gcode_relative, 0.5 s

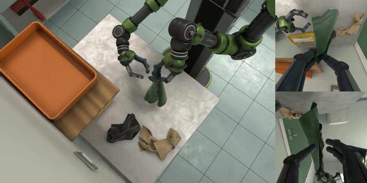R 386 -56 1008, 3 99 -14, -100 3 0, 24, tips 0 -21 145, 12 20 147, -12 20 147. L 420 45 1200, 46 -24 -86, 32 94 -9, 0, tips 0 3 145, 12 -4 146, -12 -5 148. Base. Camera 729 210 2141, -21 -19 -96, -66 75 0

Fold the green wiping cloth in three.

T1 G91 G1 X-0.2 Y28.5 Z-6.2 A0.0 B0.0 C0.0 S24.7
T2 G91 G1 X0.0 Y0.0 Z0.0 A0.0 B0.0 C0.0 S0.1
